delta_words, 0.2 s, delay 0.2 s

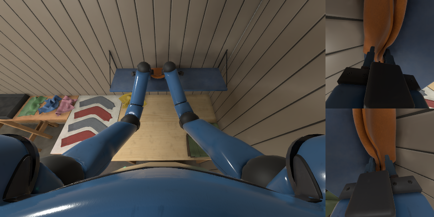R 38 571 672, 0 75 66, -1 -66 75, 30. L -109 572 671, -1 75 66, 1 66 -75, 30. Base. Head 0 58. Camera 968, 0 85 53, 100 0 0

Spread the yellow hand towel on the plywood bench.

R right 1 near 34 tipnear 7 L up 2 near 35 tipnear 7 B500500500
